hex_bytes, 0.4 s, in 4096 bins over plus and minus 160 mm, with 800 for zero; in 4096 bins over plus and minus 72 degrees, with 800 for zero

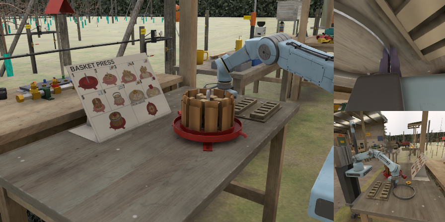R 261 440 1347, 0 100 -1, 40 -1 -92, 3. Base. Camera 1256, 0 32 95, 100 1 0

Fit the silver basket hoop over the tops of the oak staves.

80380B3F7800800800FFF800800800
